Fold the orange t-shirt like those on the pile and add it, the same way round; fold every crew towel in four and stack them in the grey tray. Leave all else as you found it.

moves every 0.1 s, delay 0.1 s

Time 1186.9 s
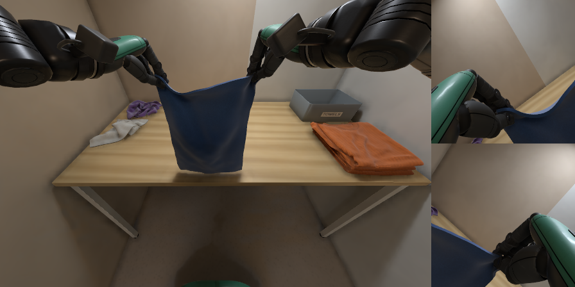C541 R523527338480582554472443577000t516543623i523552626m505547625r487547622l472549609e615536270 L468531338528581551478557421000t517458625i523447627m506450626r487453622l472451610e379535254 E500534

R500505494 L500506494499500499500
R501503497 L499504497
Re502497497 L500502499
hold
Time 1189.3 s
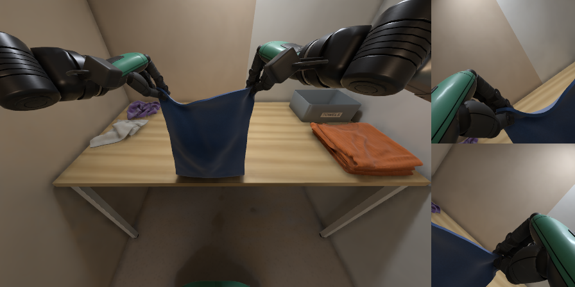C541 R523533336480582554472443577000t516543623i523552626m505547625r487547622l472549609e617537268 L468538336530581550480557420000t517458625i523447627m506450626r487453622l472451610e377537251 E500534

R500511515500500499500 L500511515
R500511520499500499500 L500512519499500500500
R500512524 L499513523
R500514526499500500500 L500514525499500501500
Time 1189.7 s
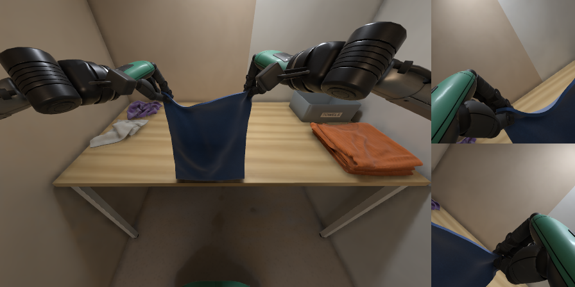C541 R523537342481582553471443577000t516543623i523552626m505547625r487547622l472549609e615539269 L468542342530581550480556420000t517458625i523447627m506450626r487453622l472451610e379539254 E500534

R501515526499500500500 L500515525499500501500e507503514
R500515525499500500500 L500514524499500500500
R500516524e493504507 L500515524499500500500
R500516524499500500500 L500516524499500501500
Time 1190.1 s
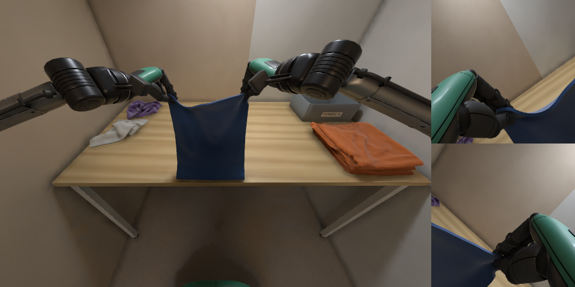C541 R523544354481584551471445578000t516543623i523552626m505547625r487547622l472549609e613542272 L468548353530583548479555419000t517458625i523447627m506450626r487453622l472451610e381540259 E500534

R501516524 L500516523499500501500
R500518524499501499500 L500517523499500500500
R500517524499501499500 L499517523499500500500
R500517524 L499517523499500500500
